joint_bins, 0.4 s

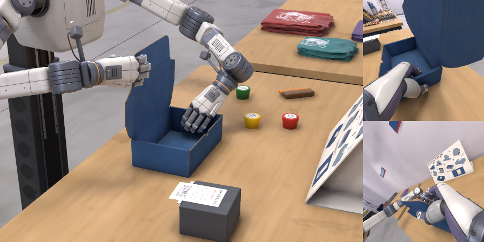R joints 19 61 -13 102 138 -58 14, 484 -228 1092, -32 94 -15, 95 32 1, 24, tips 15 27 124, 21 67 125, 4 65 125, -12 68 121, -28 69 109. L joints 63 16 -75 58 111 -78 -46, 516 -4 834, -49 -3 -87, -3 100 -1, 4, tips 16 -43 123, 21 -63 125, 4 -62 124, -12 -60 121, -27 -60 109. Torso joints 693. Base. Camera 1345 -1415 1571, -47 78 -41, 86 52 0

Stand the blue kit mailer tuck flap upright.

128 128 128 128 128 128 128 29 128 132 128 128 124 128 128 124 129 128 124 128 128 123 128 128 128 128 128 128 128 128 1 128 128 128 128 128 128 128 128 128 128 128 128 128 128 128 128 128 128 128
